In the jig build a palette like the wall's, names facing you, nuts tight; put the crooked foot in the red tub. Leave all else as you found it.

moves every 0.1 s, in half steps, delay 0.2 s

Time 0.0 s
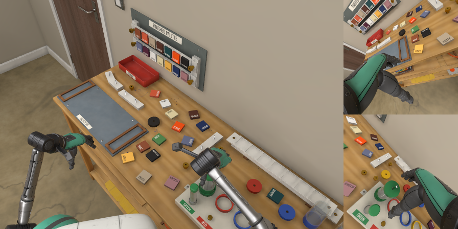C547 R533712381500600500555500584096t515488623i521606624m504606625r487607622l472604602e569690295 L411727407500600501446500416096t515512623i521394624m504394625r487393622l472396602e374737331

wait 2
Li501500500r500511501l500502501
Li502500500m501500500r500542494l502524507
Li502500500m502500500r502563467l506554496
Lr503550448l507561468
Ll505538455
Ll501511465
Ll500500486
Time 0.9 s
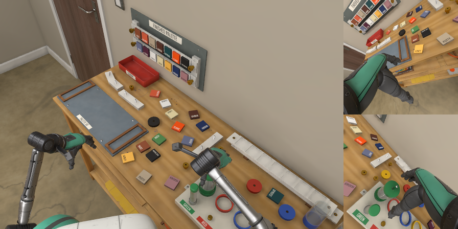C547 R533712381500600500555500584096t515488623i521606624m504606625r487607622l472604602e569690295 L411727407500600501446501416096t515512623i523394624m506394625r490460580l478459586e374737331

Lr500500495l501500495
L502500500l501499497
L506498502r500500498l501500498
L516496504500504498500r500500499l500499499
L528496508502506496500
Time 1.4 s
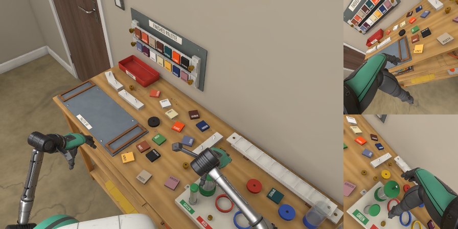C547 R533712381500600500555500584096t515488623i521606624m504606625r487607622l472604602e569690295 L411728407500600501446500416096t515512623i523394624m506394625r490460567l479462561e374737332

L540494509502508494500
L550492513502508494500e516500526
L560488515502510492500e521498532
L570488515502512492500e521496536
L580484513502516492500e519492538
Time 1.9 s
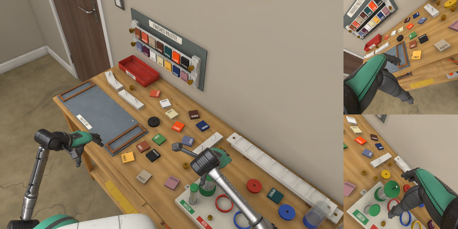C547 R533712381500600500555500584096t515488623i521606624m504606625r487607622l472604602e569690295 L420726410504600502442504419096t515512623i523394624m506394625r490460566l479461560e377736337

L588482511502516490500
L594478509504516490500
L598478504504518492500
L602476500504518492500
L604476496502518494500e527474548
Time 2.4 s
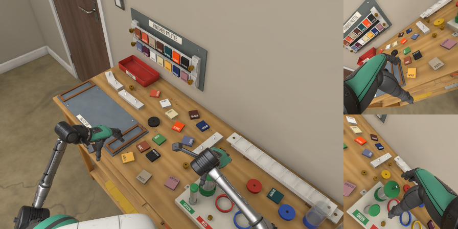C547 R533712381500600500555500584096t515488623i521606624m504606625r487607622l472604602e569690295 L443722413511599503431509428096t515512623i523394624m506394625r490460566l479461560e383732348

L604478492502518494500e525468548
L600480490502516496500e523462548
L594484489502514498500e523460546
L588486487502514500500e521454542
L580490487502512502500e517450538
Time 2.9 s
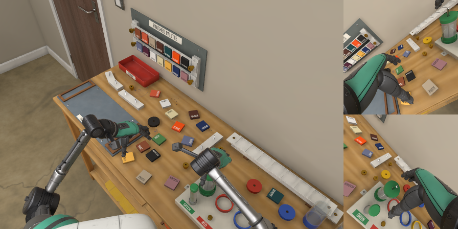C547 R533713381500600500555500584096t515488623i521606624m504606625r487607622l472604602e569690295 L469717412514599502421512439096t515512623i523394624m506394625r490460566l479461560e389724361

L570496489500508502500e513448536
L560502491500504504500e509446532
L550508497500502506500e506444528
L538510503502500506500e502442522
L524516510500496508500e500442518
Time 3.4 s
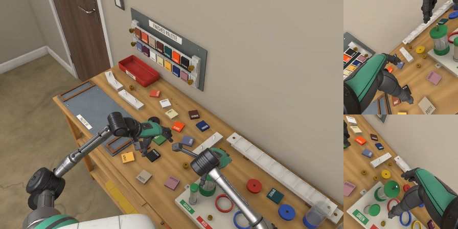C547 R533713381500600500555500584096t515488623i521606624m504606625r487607622l472604602e569690295 L487716409511599501416510446096t515512623i523394624m506394625r490460566l479461560e393710370

L512516516500492508500e498444514
L502518524500488506500e492444508
L492520530500486506500e488448504
L483520534500484506500e488450502
L475520536500484506500e488454500
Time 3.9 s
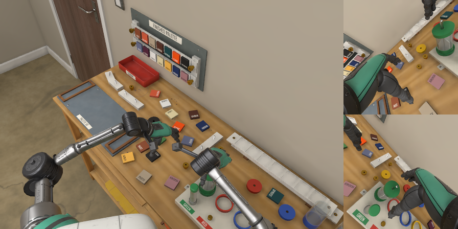C547 R533712381500600500555500584096t515488623i521606624m504606625r487607622l472604602e569690295 L491720413503600502419504441096t515512623i523394624m506394625r490460566l479461560e392696373

L467516541500482504500e484456496
L463514541500480504500e484460494
L459514541500480502500e484466492
L457514541500480502500e482470490
L455512539500482500500e480472488
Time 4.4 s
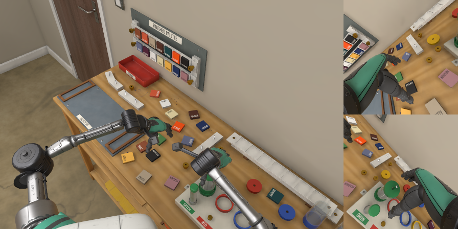C547 R533712381500600500555500584096t515488623i521606624m504606625r487607622l472604602e569690295 L484725423499600501430500429096t515512623i523394624m506394625r490460566l479461560e388685372

L455510535500482500500e484474490
L457508533500482500500e484482490
L460508529500484500500e488484492
L464506525500486500500e488488492
L468502523500488498500e488488492
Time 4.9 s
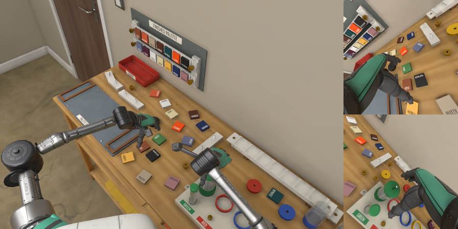C547 R533713381500600500555500584096t515488623i521606624m504606625r487607622l472604602e569690295 L472728432499600501442500418096t515512623i523394624m506394625r490460566l479461560e384679370

L472506516500490498500e494492496
L478502512e494496496
L486502508500496500500e496494498
L492502504
L498498500500498500500
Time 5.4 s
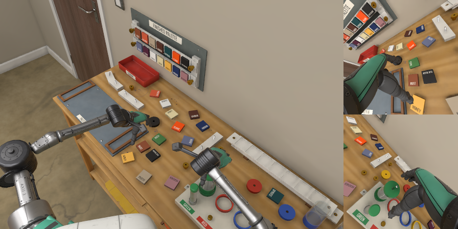C547 R533712381500600500555500584096t515488623i521606624m504606625r487607622l472604602e569690295 L465729437500600500449500414096t515512623i523394624m506394625r490460566l479461560e382677368

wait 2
L500500500
hold
Rr500498500
Ri501500500m501500500r500475500l501490505
Ri502500500m502500500r501445484l504460505
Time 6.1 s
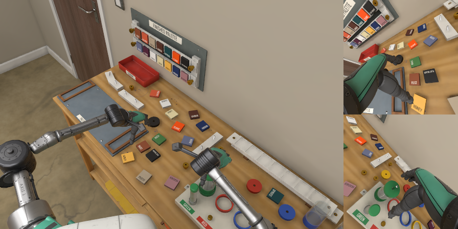C547 R533712381500600500555500584096t515488623i521606624m504606625r487607622l472604602e569690295 L465729437500600500450500413096t515512623i523394624m506394625r490460566l479461560e382677368

Ri502500500r502441458l507438483
Rr502463446l506449456
Rr501488463l503477457
Rl500498474
Rr500501497l500500494
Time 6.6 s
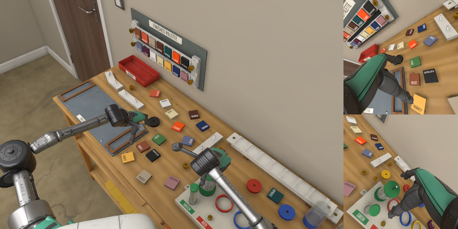C547 R533712381500600500555500584096t515488623i523606624m506606625r489540574l479538576e569690295 L465729437500600500450500413096t515512623i523394624m506394625r490460566l479461560e382677368

R500494500r501501499l501500498
R500480498l501500498
R500462498r500500499l501500498
R500448500l500500499
R500444500l500501499
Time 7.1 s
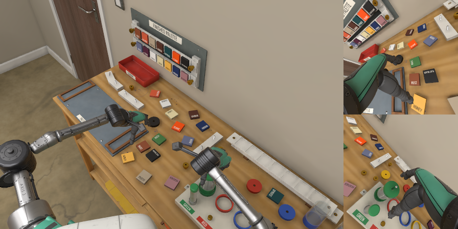C547 R533710381500600500555500584096t515488623i523606624m506606625r490541567l479538561e569689296 L465729437500600500450500413096t515512623i523394624m506394625r490460566l479461560e382677368

R500454500
R500468498
R500482498
hold
hold
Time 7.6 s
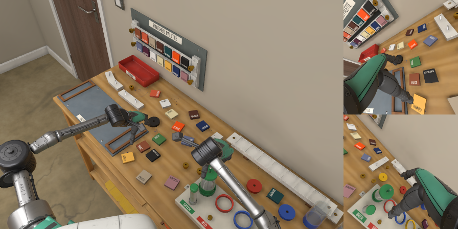C547 R533699381500600500555500584096t515488623i523606624m506606625r490540566l479539560e567683297 L465729437500600500450500413096t515512623i523394624m506394625r490460566l479461560e382677368

hold
R498500500
R496500502500500502500
R492502502502502506500
R488504504504506510500e500500500
R482504506506508514500e502496498
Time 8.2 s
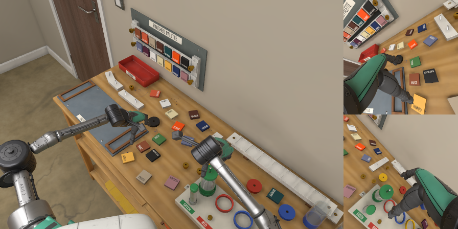C547 R532699381499600500555501584096t515488623i523606624m506606625r490540566l479539559e567683297 L465729437500600500450500413096t515512623i523394624m506394625r490460566l479461560e382677368

R478504508506510518500e502492498
R472506508506512524500e502494498
R468506511506514528500e502492496
R464504511509516534500e504490494
R460504511507520538500e504490494
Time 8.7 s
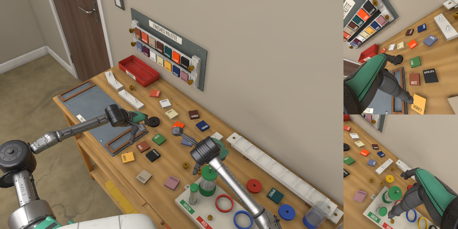C547 R526700384481598507562506578096t515488623i523606624m506606625r490540566l479539559e567682297 L465729437500600500450500413096t515512623i523394624m506394625r490460566l479461560e382677368

R456506511505524542500e502490498
R454504513505528546500e502490498
R452502511503530552500e506488492
R450498509499534558500e504488494
R448496509495538564500e506484490
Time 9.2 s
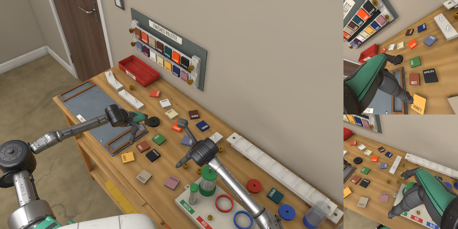C547 R513701388449584519571529564096t515488623i523606624m506606625r490540566l479539559e568679296 L465729437500600500450500413096t515512623i523394624m506394625r490460566l479461560e382677368

R446494509491542570500e506484490
R446488509485544576500e504484492
R444484507479548582500e504484492
R444476509473550590500e504484492
R450470511466554597500e504484492
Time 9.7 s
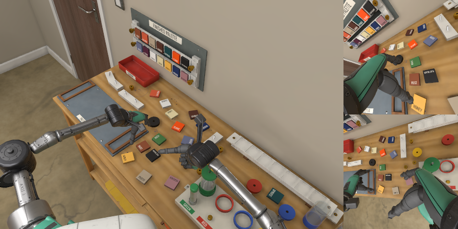C547 R498698391419543540556576533096t515488623i523606624m506606625r490540566l479539559e569675294 L465729437500600500450500413096t515512623i523394624m506394625r490460566l479461560e382677368

R460462515458558603500e504482490
R472460518452560607500e504482490
R486458524446562611500e502482492
R504462530440564615500e504484490
R523458536438568619500e504480488
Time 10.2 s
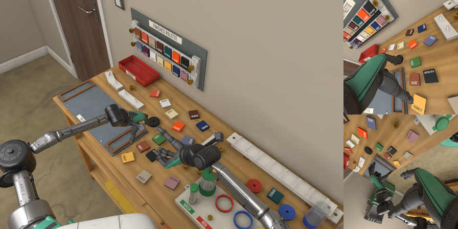C547 R489687397435493576475596488096t515488623i523606624m506606625r490540566l479539559e569670292 L465729437500600500450500413096t515512623i523394624m506394625r490460566l479461560e382677368

R541460541438570625500e506482486
R559454547442570629500e504482490
R577454551450570629500
R593454549460570623500
R609466542468572615500e498480492
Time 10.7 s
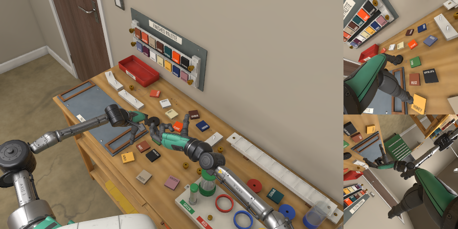C547 R503676409500504600400510500096t515488623i523606624m506606625r490540566l479539559e570665289 L465729437500600500450500413096t515512623i523394624m506394625r490460566l479461560e382677368

R620482530474576608500e500480488
R630502516476578602500e498480490
R632512500482580596500e496476490
R630532484483580590500e496480492
R623540466485582584500e494476492
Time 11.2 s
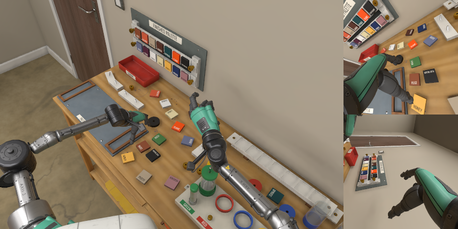C547 R536675415538548579453436561096t515488623i523606624m506606625r490540566l479539559e569659287 L465729437500600500450500413096t515512623i523394624m506394625r490460566l479461560e382677368

R619546450485582576500e496478490
R611546436485582566500e496478488
R603544424487578558500e498480486
R591542419485574550500e500484486
R577534417485568544500e504490486
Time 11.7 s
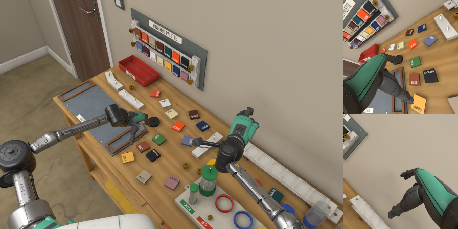C547 R566687400538582543547443568096t515488623i523606624m506606625r490540566l479539559e569654283 L465729437500600500450500413096t515512623i523394624m506394625r490460566l479461560e382677368

R563530417485562540500e504490486
R551524419485556536500e504490484
R539520425485548532500e504492484
R529516432484542530500e504494486
R519512438486536526500e504496488
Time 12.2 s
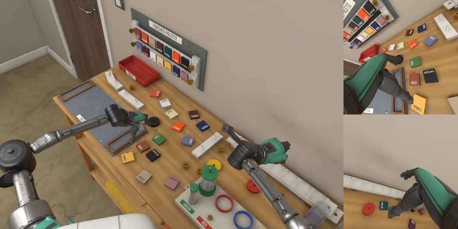C547 R581696378521597516590475535096t515488623i523606624m506606625r490540566l479539559e571652279 L465729437500600500450500413096t515512623i523394624m506394625r490460566l479461560e382677368

R511510446486532522500e502496490
R507508454488526518500e500494494
R503502464490520514500
R502502472492514512500
R500502482494510508500
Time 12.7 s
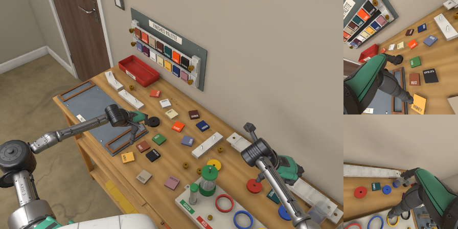C547 R583698364504600503599496511096t515488623i523606624m506606625r490540566l479539559e571650276 L465729437500600500450500413096t515512623i523394624m506394625r490460566l479461560e382677368

R500500490498506504500
hold
hold
hold
R500500500
R500504502500502500500t500503501i500498501m500497500
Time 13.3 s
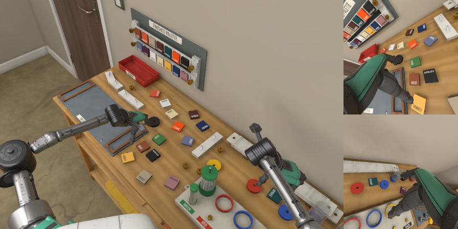C547 R583699361500600500600500506096t515488623i523606624m506606625r490540566l479539559e572651275 L465729437500600500450500413096t515512623i523394624m506394625r490460566l479461560e382677368

R496520512500508500500t500504501i500496501m500498500
R492540526500518500500t500511503i500491503m500494501r500500498l500500498
R489562540500528500500t500504501i501494501m500496500r500500501l500499500
R487576548500534500500t500504500m500493500r500500501l500500501e465532581
R485584552498536500500i500498499m500496499r500500501e457542583
R485586554500536500500t500504499i500496499m500494500e451554587
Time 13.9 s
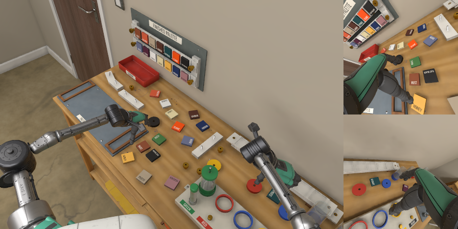C547 R581708367500600500600500491088t515496625i524597627m506600626r490540566l479539559e567656287 L465729437500600500450500413096t515512623i523394624m506394625r490460566l479461560e382677368

R485586554500538500500t500509499i500491499m501490500e443566585 Le500500498
R487584554500536500500t500506501i500499500m500496500l501500499e431574581
R487576548500534500500t500520500i499492500m500489499r500500497l501500497
R489564544502530498500t500503500i500496500m500497500r500499500l501500500
R491550532502522498500t500506499i500490500m500495500r500500501l500500501
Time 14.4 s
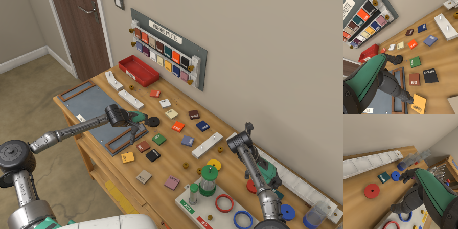C547 R578730381499600499591500460072t515504625i524592626m506590625r490540566l479539559e551673309 L465729437500600500450500413096t515512623i523394624m506394625r490460566l479461560e382676368

R494534522502514498500i500496500m500495501
R498518510502508500500i500496500m500495500
Rt500504500i500498500m500498500
Rt500511499i500493499m500496499r500500497l500500497
Rt500501500i500499500m500499500r500500499l501500500
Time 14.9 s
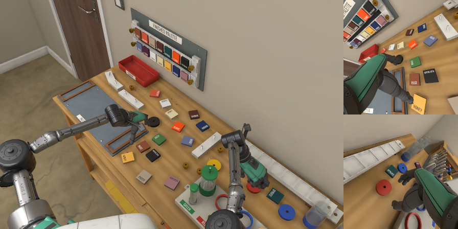C547 R575740387499600500584500446053t515513624i523582626m506581625r490540566l479539560e533687318 L465729437500600500450500413096t515512623i523394624m506394625r490460566l479461560e382676368

Rt500497500l500500501
Rr500500502
Rr500500501 B500501500
B502507498
Rt500499500 B504515494
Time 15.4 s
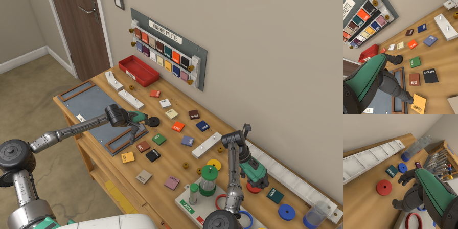C547 R576740387500600500584500446051t515514624i523580626m506580625r490540566l478539560e533687318 L465729437500600500450500413096t515512623i523394624m506394625r490460566l479461560e382676368

B506525490
B508534488
B511543485
B513550482
B515557479
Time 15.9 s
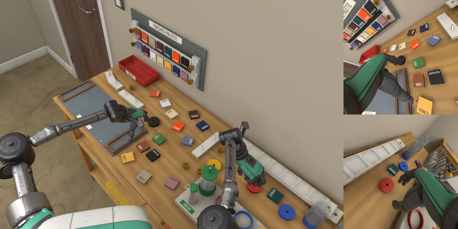C547 R571740392499600500583501444052t515513624i523580626m506580625r490540566l478539560e525687326 L462729445500600500448500415096t515512623i523394624m506394625r490460566l479461560e376676381

B516562478
B518566476
B518568475
B519570474
B519571475
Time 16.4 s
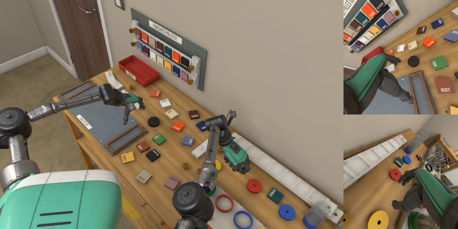C547 R559740407500600500578500438052t515513624i523580626m506580625r490540566l478539560e508687345 L454729469500600500441500419096t515512623i523394624m506394625r490460566l479461560e364676412

B519570475
R500500500 B518568475
B517564476
B515559479
B514553481
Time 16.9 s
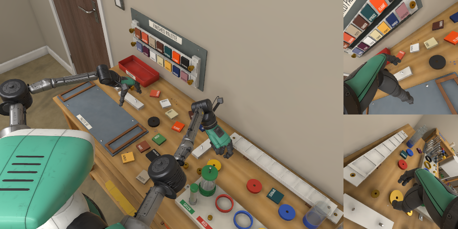C547 R547740426500600500572500431052t515513624i523580626m506580625r490540566l478539560e491687368 L448729497500600500434500425096t515512623i523394624m506394625r490460566l479461560e353676448

B512546483
B510539486
B507530489
B505521492
B503511496
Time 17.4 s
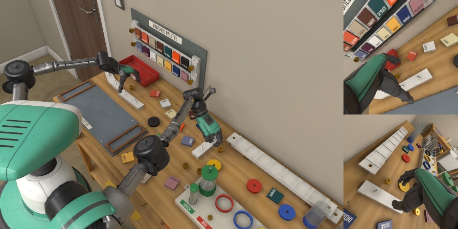C547 R540740439500600500568500426052t515513624i523580626m506580625r490540566l478539560e481687383 L445730516500600500430500429096t515512623i523394624m506394625r490460566l479461560e348676471

hold
hold
hold
hold
hold
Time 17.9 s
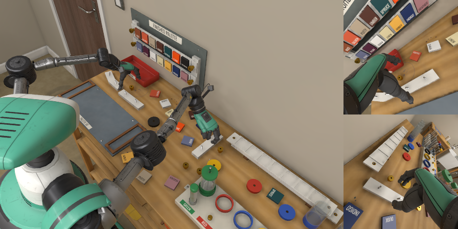C547 R539740440500600500567500426052t515513624i523580626m506580625r490540566l478539560e480687385 L446729518500600500429500430096t515512623i523394624m506394625r490460566l479461560e347676474

hold
R500496500e516490490 L500496500
Re532486483 Le498510500
R502496498e540488481 L500496498e498520502
Re538494483 Le498528502
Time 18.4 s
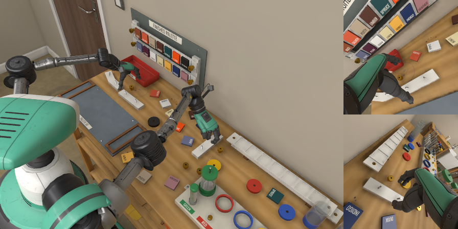C547 R539740441500600500567500426052t515513624i523580626m506580625r490540566l478539560e483686384 L445729519500600500429500430096t515512623i523394624m506394625r490460566l479461560e347677474

R500496500e536498483 Le498534504
Re534502485 L500496500e498538504
Re530506488 Le500540506
Re528512490 L500498498e502542506
Re524512492 Le502538506
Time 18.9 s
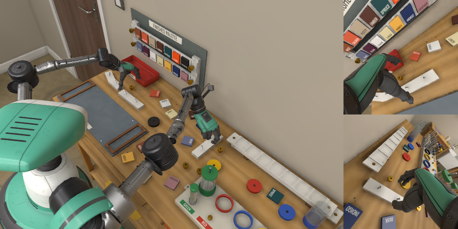C547 R539740441500600500567500426052t515513624i523580626m506580625r490540566l478539560e492686380 L445729519500600500429500430096t515512623i523394624m506394625r490460566l479461560e347686475

R500500500e520514494 L500500500e502534506
Re514512496 Le502528506
R500502498 L500500500
Re504502498 Le502508502
R498502498
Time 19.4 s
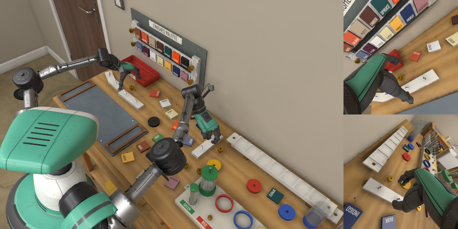C547 R539740441500600500567500426052t515513624i523580626m506580625r490540566l478539560e496689378 L445729519500600500429500430096t515512623i523394624m506394625r490460566l479461560e347694476

hold
hold
hold
L498504498i500502501
R496512498 L494518494t500494501i500509501m500506500
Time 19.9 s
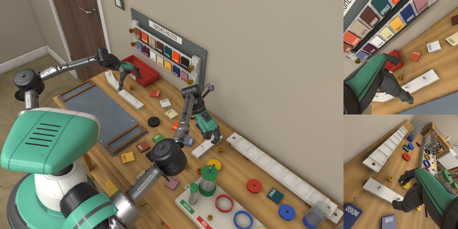C547 R539740441500600500567500426052t515513624i523580626m506580625r490540566l478539560e496689378 L445729519500600500429500430096t515512623i523394624m506394625r490460566l479461560e347694477

R492524498 L490536492t500489501i500514501m500512500
R494528498 L492558494t500488501i501512500m500512500
R498522500 L496568498t500487500i501510500m500512500
R500514500 L500560500t500488500i500511500m500512500
L500542500t500488500i500505500m500512500
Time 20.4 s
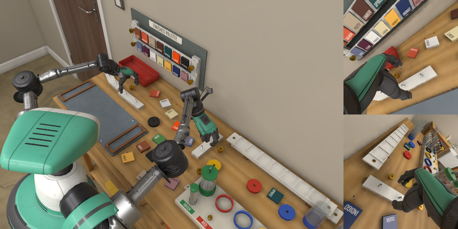C547 R538745440500600500567500426052t515513624i523580626m506580625r490540566l478539560e498691378 L444740518500600500429500430074t515499624i524411626m506408625r490460566l479461560e345698476

L500522498t500494500i500504500m500505500
Lt500496500i500503500m500504500
Lt500494500i500505500m500503500r500499499l500500499
Lt500499500i500501500m500502500
Lt500494499i500503499m500504499
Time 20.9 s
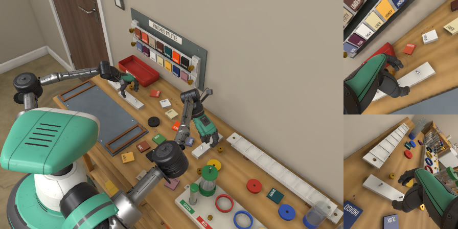C547 R538746440500600500567500426052t515513624i523580626m506580625r490540566l478539560e498691378 L444745518500600500429500430052t515487624i524420626m506419625r490460566l479461560e345699476

Lt500502500i500499500m501500500r500500501
L500498498
hold
Lm500499500
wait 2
R500524500498500498500 L500524502
R500546500 L500546502
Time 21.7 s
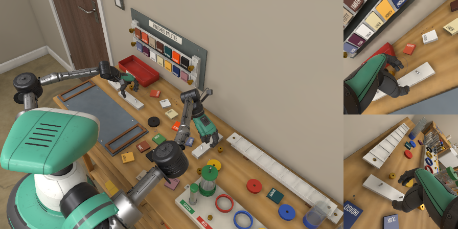C547 R538746440500600500567500426052t515513624i523580626m506580625r490540566l478539560e498691378 L444745518500600500429500430052t515487624i524420626m507420625r490460566l479461559e345699476

R500554500 L500554502498500500500
R502542500500498500500 L500542502
R500524498 L498524500
hold
hold
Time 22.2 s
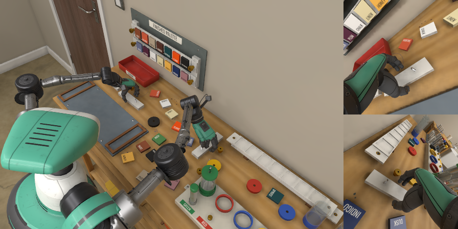C547 R538756440500600499568499426052t515513624i523580626m506580625r490540566l478539560e498696378 L444755518500600499429499430052t515487624i524420626m507420625r490460566l479461559e345701476

Rt500503500i500497500m500497500 Lt500497500i500503500m500503500
R502500500t500509500i500491500m500492500 Lt500491500i500508500m500508500
Rt500501500i500498500m500498500 Lt500498500i500502500m500502500
Rt500511499i500495499m500495499r500500499l501500499 Lt501489499i499505499m500505499r500500498
Rt500501500i500497500m500498500r500501500 Lt500499500i500503500m500502500r500500499
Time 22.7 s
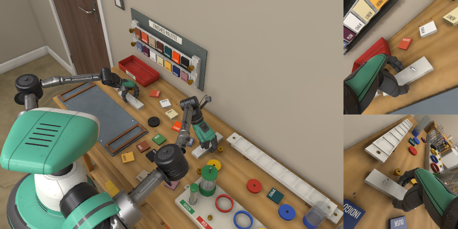C547 R538756440500600499568499426041t515519624i524574626m506575625r490540566l478539560e498696378 L444756518500600499429500430041t515481624i524425626m507425625r490460566l479461559e345701476

Rt500503500i500495500m500495500r500500501 Lt500501500i500505500m500505500
Rt500507499m500497499r500500499 Lt500493499
Rt502523494i499491498m500491497r500500497l500500498 Lt502476494i499509498m499509497r500500498l500499498
Rt503536488i498485496m500486495 Lt503463487i498514496m499513495r500500497
Rt504535487i498483495m499484494r500500497l500500497 Lt503464487i498516495m499515494l501500497
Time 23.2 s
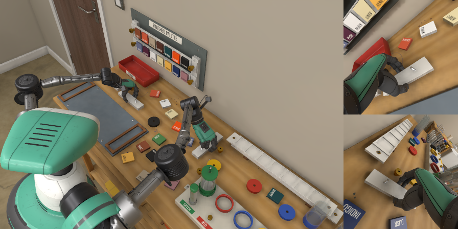C547 R538756440500600499568499426036t515522624i524572626m506573625r490540565l479539559e498696378 L444755518500600499429500430035t515478624i524428626m506428625r490460565l479461559e345701476

Ri498481495m499482494r500500497 Li498518495m500517494r500500497l501499498
Rt503532489i499482495m499483494l501501498 Lt503468489i499518495r500500497l501499498
Rt503530490i499483496m500484495r500500497l501501498 Lt503469490i499517496m500516495l500500498
Rt503528491i499485496m500486495l500501498 Lt503472491i499515496m499515495r500500497l500500498
Rt502525493i498487497m500488497r500501497l500500498 Lt502474492i499513497m499513496l500500498
